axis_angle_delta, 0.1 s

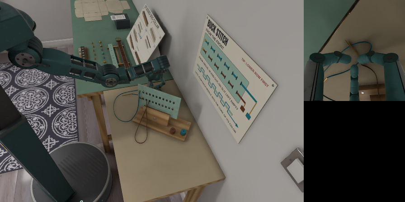R 553 -267 27, 0 0 -100, -43 -90 0, 17, tips 0 -17 137, 14 8 137, -14 8 136. Base. Camera -194 -753 889, 56 37 -74, 59 -81 4

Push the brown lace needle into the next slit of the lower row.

position: -0.2 0.0 0.3; rotation: 0.51 0.86 -0.05 0.2; thumb: 0.0 0.0 0.0; index: 0.0 0.0 0.0; middle: 0.0 0.0 0.0
base: 0.0 0.0 0.0
